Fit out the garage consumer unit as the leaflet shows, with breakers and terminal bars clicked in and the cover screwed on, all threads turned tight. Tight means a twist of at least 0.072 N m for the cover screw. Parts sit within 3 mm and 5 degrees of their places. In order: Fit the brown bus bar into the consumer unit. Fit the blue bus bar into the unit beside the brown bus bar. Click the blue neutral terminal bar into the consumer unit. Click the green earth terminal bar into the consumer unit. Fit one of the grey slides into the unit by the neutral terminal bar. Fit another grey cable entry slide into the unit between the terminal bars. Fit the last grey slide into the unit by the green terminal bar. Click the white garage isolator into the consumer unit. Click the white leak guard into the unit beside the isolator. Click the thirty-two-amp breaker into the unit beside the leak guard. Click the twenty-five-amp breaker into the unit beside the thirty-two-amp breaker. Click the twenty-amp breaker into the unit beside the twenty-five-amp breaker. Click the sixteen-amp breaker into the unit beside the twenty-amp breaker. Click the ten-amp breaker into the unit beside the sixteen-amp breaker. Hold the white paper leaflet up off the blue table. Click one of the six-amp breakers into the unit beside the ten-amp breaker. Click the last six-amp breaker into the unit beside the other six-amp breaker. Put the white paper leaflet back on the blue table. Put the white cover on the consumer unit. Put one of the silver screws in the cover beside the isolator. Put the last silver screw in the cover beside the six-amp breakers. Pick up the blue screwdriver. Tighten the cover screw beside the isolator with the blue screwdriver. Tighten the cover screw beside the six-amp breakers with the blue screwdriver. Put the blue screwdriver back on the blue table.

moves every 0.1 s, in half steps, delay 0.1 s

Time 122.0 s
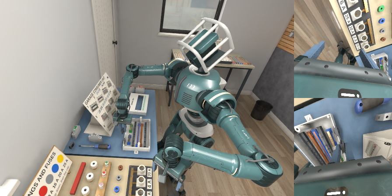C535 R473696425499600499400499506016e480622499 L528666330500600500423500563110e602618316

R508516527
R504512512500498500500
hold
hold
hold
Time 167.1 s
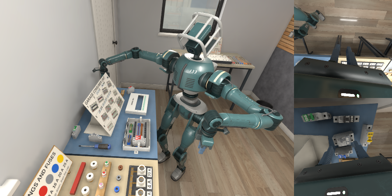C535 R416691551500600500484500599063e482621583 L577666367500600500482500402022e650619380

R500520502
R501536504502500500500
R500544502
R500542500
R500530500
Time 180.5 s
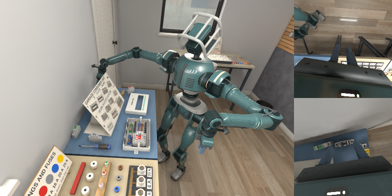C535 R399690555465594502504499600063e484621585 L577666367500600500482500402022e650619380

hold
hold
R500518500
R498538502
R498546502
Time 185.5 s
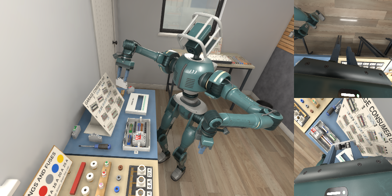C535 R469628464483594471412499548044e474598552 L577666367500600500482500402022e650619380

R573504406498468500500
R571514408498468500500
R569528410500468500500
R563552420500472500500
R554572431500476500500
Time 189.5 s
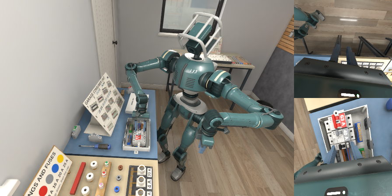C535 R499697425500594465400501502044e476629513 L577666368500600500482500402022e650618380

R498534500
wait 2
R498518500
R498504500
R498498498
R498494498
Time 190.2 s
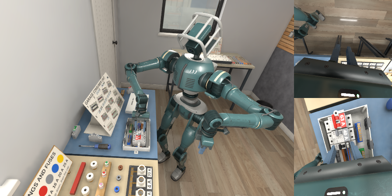C535 R499697425500594465400501502044e476629513 L577666367500600500482500402022e650619380

R498492498
hold
hold
R500500500500500500500
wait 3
R500500500500500500510
hold
hold
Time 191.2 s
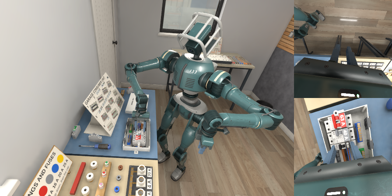C535 R499697425500594465400500503054e476629513 L577666367500600500482500402022e650618380

hold
R500494500
R500478500
R500456500502500502509
R501436504
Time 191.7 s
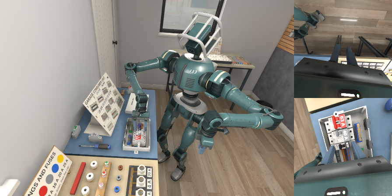C535 R499694425499594466400500503054e476626513 L577666367500600500482500402022e650618380

R499418508
R493406523
R490402542502500500500
R485410563504500499500
R478426580506500499500
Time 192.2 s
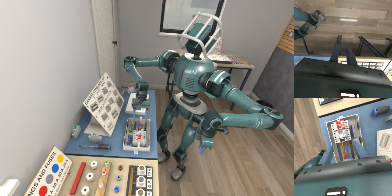C535 R497670431499594467400500503063e473614523 L577666367500600500482500402022e650618380

R472448595506500499500e489470587
R469468604508500499500e493480598
R464484611508500499500e499496601
R460494611508500501500e505502611
R460500609508500501500
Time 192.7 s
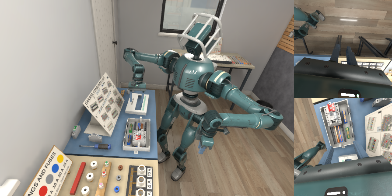C535 R489658459499596472400500503063e471610550 L577666367500600500482500402022e650619380

R458502610508500499500
R454502610508500499500
R452502609508502499500
R452502607508502499500
R447502605508500501500
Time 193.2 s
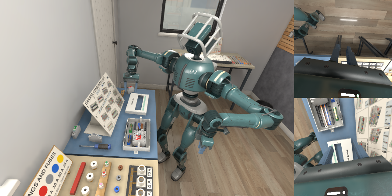C535 R475658492499598479400500504063e480614578 L577666367500600500482500402022e650619380

R445502604508500501500
R445500602508500499500
R442500598508500499500
R440500596508502501500
R438500597508502501500
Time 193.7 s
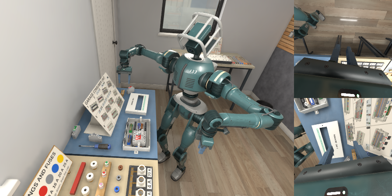C535 R459658520499599486400500504063e491617594 L577666367500600500482500402022e650619380

R436500597508500501500
R434500595508500499500
R431500593508500499500
R429500590506500501500
R429504588506500501500
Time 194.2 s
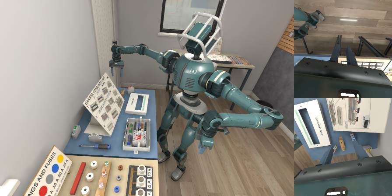C535 R442658544500600492400501504063e496618599 L577666367500600500482500402022e650619380

R426512586508502501500
R427526580508502501500
R428542574506500501500
R435560567506500501500
R445582551e476502475 Le500500498
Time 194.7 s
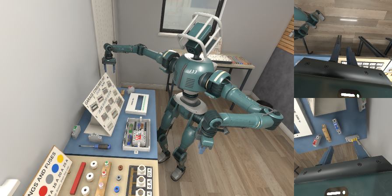C535 R422666567500600497400501505063e491618594 L577666367500600500482500402022e650619380

R459592535504500501500e478504475 Le500500498
R473588520e481510481
R485578510e488514486
R492556503e493510491
R496534499
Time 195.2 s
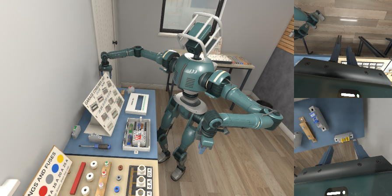C535 R414688575500600500400500505063e487621589 L577666367500600500482500402022e650619380

R498514498
hold
hold
hold
hold
R502500498
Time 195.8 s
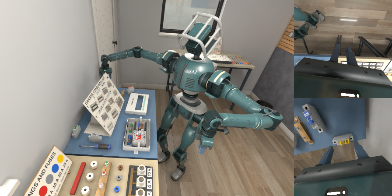C535 R414691574500600500400500505063e486621588 L577666367500600500482500402022e650619380

hold
hold
R500518502
R499538504502500500500
R499546504
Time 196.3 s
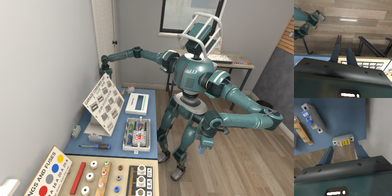C535 R414695575500600501400500505063e486622588 L577666367500600500482500402022e650619380

R498542502
R500530500
R500518500
R500508500
hold
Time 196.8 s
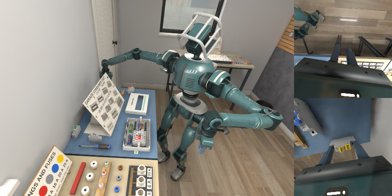C535 R414702575500600501400500505063e485624586 L577666367500600500482500402022e650619380

hold
R500500500500500500460
R500500500500500500460
R500500500500500500460
R500500500500500500460
R500500500500500500460
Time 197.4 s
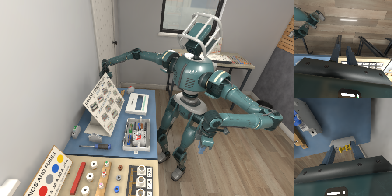C535 R414702575500600501400500505044e485624586 L577666367500600500482500402022e650619380

R500500500500500500490
R500500500500500500490
R500500500500500500490
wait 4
R500484500
R500466498
R502442498
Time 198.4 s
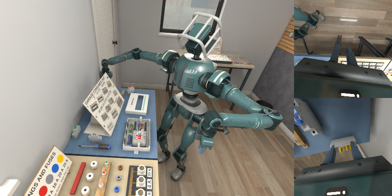C535 R414699575500600501400500505044e485623587 L577666367500600500482500402022e650619380

R506422497
R509400493
R512390488
R521386481
R530390473
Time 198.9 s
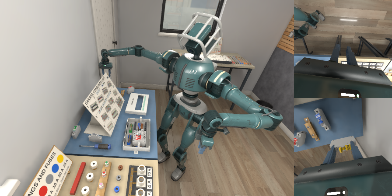C535 R417672572500600501400500505044e489618592 L577666367500600500482500402022e650619380

R541398461
R551408450
R561428436
R570448427500498500500
R574468418
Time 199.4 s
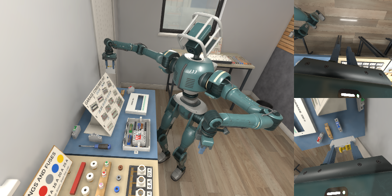C535 R434648554499600501400499504044e492616595 L577666367500600500482500402022e650619380

R575486412
R575498408
R574502404
R572504402e480488475
R570504400e475482467
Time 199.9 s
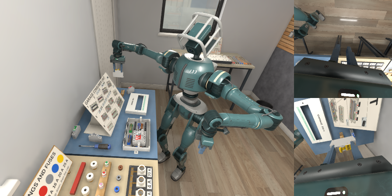C535 R452647532499600501400499504044e490615593 L577666367500600500482500402022e650619380

R569504398
R567504397500498498500
R565502395
R561502396
R557502396
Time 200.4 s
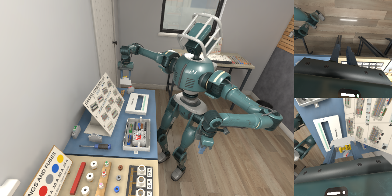C535 R470648504499600501400499503044e479610576 L577666367500600500482500402022e650619380

R555502396e465474406
R552502393
R550500391
R546500392
R546502390498498500500
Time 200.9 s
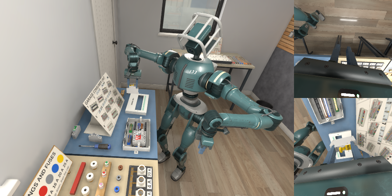C535 R485648475500600501400500503044e472604547 L577666367500600500482500402022e650620380

R544506388
R538514391
R534530394
R532548402e520512408
R523570415
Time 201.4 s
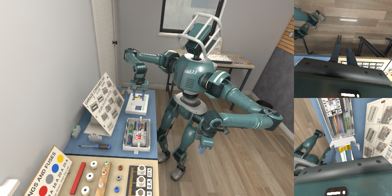C535 R497657443500600501400500503044e475605517 L577666367500600500482500402022e650619380

R518588431
R510602448
R506608463
R503602479
R498586490
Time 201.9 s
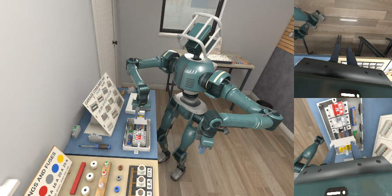C535 R500684432499600501400499502044e480618503 L577666367500600500482500402022e650619380

R497564496
R498542500
R500520502
R500504500
hold
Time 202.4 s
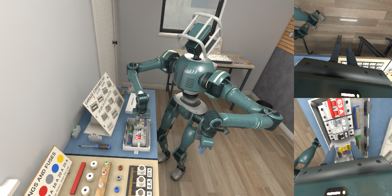C535 R499692431499600500400499502044e480623503 L577666367500600500482500402022e650619380

hold
R499508492500500498500
R498518486
R498518490
R499512496
R500512500
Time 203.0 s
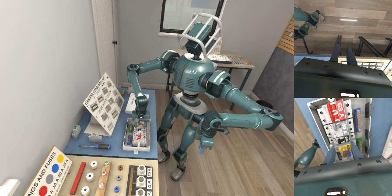C535 R499695429500600500400500502044e482625501 L577666367500600500482500402022e650619380

R500516500
R498512500
hold
hold
hold
R500512500
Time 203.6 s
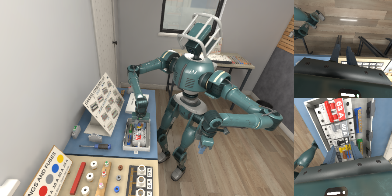C535 R499698429500600500400500502044e482627501 L577666367500600500482500402022e650619380

R500524500
R500530500
R500534498
R500536500
hold
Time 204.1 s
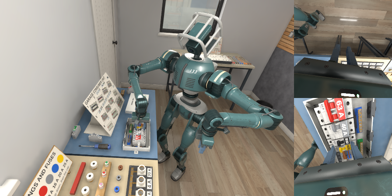C535 R499698430500600500400500502044e482627501 L577666368500600500482500402022e650619380

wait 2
R500520498
R500504500
R500498500
R500494498
hold
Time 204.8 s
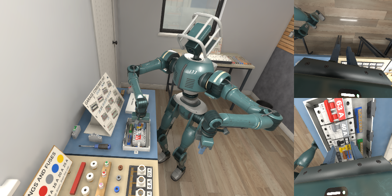C535 R499698430500600500400500502044e482627501 L577666367500600500482500402022e650620380

hold
hold
R500500500
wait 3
R500500500500500500510
hold
hold
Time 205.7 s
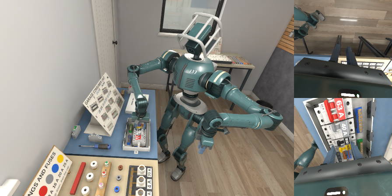C535 R499698429500600500400500502051e482627501 L577666367500600500482500402022e650619380

hold
R500500500
R500486500
R500466500500500500509
R501446504
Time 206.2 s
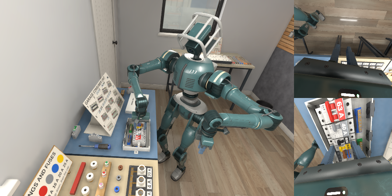C535 R499693430500600500400500502063e481625501 L577666367500600500482500402022e650619380

R501428508500502500500
R505418532500508500500
R509414557500514500500
R509428584500520500500
R508446602500524500500
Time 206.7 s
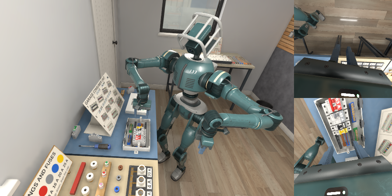C535 R501672444500600499401500515063e476614513 L577666367500600500482500402022e650619380

R503466611502528500500
R499478613502530500500
R494490618502530500500
R488496619500532500500
R481500616500534500500e505498625
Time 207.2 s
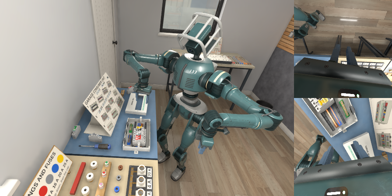C535 R499667472499600499408500539063e471612542 L577666367500600500482500402022e650619380

R473502615502534500500
R467502612502534498500
R458502612502534498500
R450502607502534500500
R443502604502534500500
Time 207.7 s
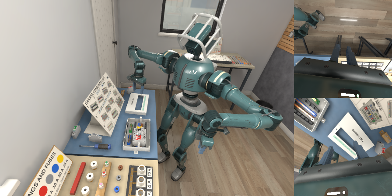C535 R489667503500600499426500567063e480615578 L577666367500600500482500402022e650620380

R436500597502534500500
R429500590500534500500
R424500585500534500500
R419500581502532500500
R413502576502532500500
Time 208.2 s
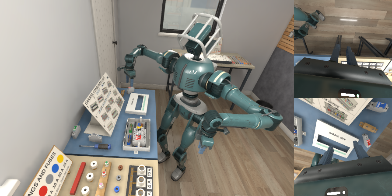C535 R469667528500600500451501587063e495618598 L577666367500600500482500402022e650620380

R406506571500532502500
R403516564500530502500
R404526557500528500500
R406542549500526500500
R413558540500524502500
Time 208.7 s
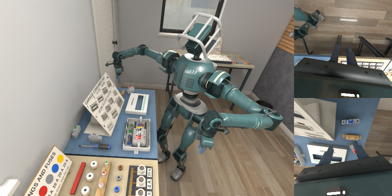C535 R440675547501600500480501598063e496619598 L577666367500600500482500402022e650620380

R434568528500518502500
R456572517500510502500
R475562506
R488544500500502502500
R497526496
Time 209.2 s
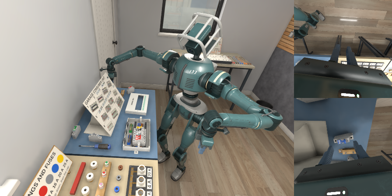C535 R431690551500600500487500599063e491621594 L577666367500600500482500402022e650620380

hold
hold
hold
R500518502
R500538502
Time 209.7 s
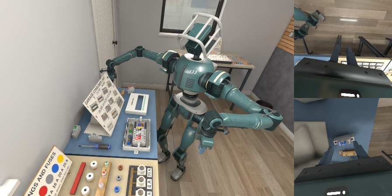C535 R431694551500600500487500599063e491621594 L577666367500600500482500402022e650620380

R500546502500500498500
R500542500
R500528500
R500514500
R500508500
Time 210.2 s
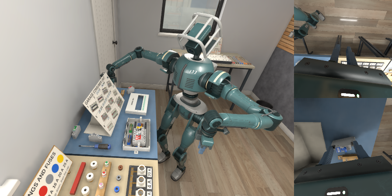C535 R431702551500600500487500599063e489622592 L577666367500600500482500402022e650620380

hold
hold
R500498500500500500460
R500498500500500500460
R500500500500500500460
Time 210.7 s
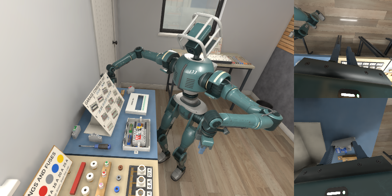C535 R431702551500600500487500599050e489622592 L577666367500600500482500402022e650620380

R500500500500500500460
R500500500500500500490
R500500500500500500490
R500500500500500500490
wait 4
R500486500
R502466500500498500500
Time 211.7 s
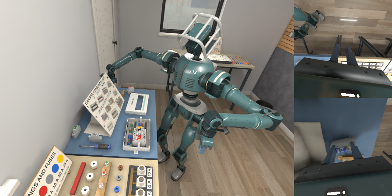C535 R431701551500600500487500599044e489622592 L577666367500600500482500402022e650620380

R504442497500496500500
R510424497500492500500
R521408493500482500500
R537398488500472500500
R552406480500458500500
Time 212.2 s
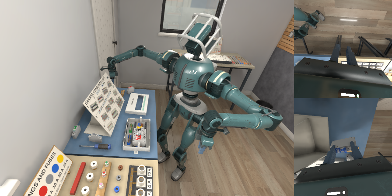C535 R436679549500600500474500597044e494619597 L577666367500600500482500402022e650620380

R563418472500446498500
R568438469502438498500
R571452465502434500500
R573466460500430500500
R572478457500428498500
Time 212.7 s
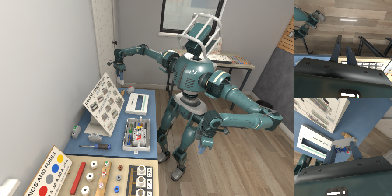C535 R455663540500600500424499565044e498618600 L577666367500600500482500402022e650620380

R570488455500428498500
R568492453500426498500
R563496450500426498500
R561498446500426498500
R557500447500426500500
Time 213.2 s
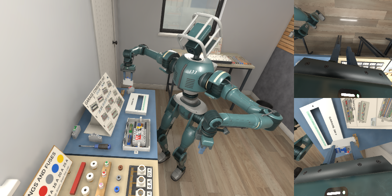C535 R473661527500600500400500501044e494618597 L577666367500600500482500402022e650620380

R552500445500428500500
R550500442500428498500e461492457 Le500500498
R547500440500426498500e460488450
R543500439500426500500e459488444
R541500437500426500500
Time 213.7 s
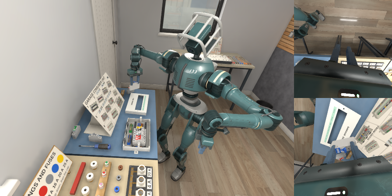C535 R488661509500600501429501430044e484616585 L577666368500600500482500402022e650620380

R536498434500426500500
R534500432500426500500
R530500431500426500500
R526500429500426498500
R523500428500426498500
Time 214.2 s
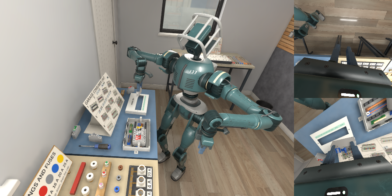C535 R496661492500600501485501401044e473615563 L577666367500600500482500402022e650620380

R521500426500426500500
R516500423500428500500e487494413
R512500421498426500500e493496416
R510502420498426500500e498498419
R508508420500426500500
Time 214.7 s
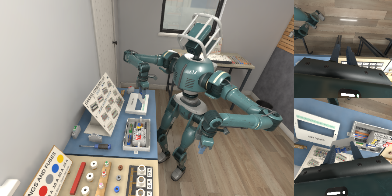C535 R501662468500600501559501419044e470615538 L577666367500600500482500402022e650620380

R504512418500430500500
R501520417500430500500
R497532417500430500500
R496544420500432500500
R493560426498440500500
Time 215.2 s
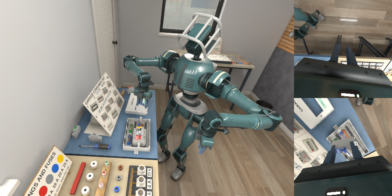C535 R501669448500600501594501467044e474619517 L577666367500600500482500402022e650620380

R492576434498448498500
R493582453498462500500
R494578473498478500500
R496560488500490500500
R499540496500496500500
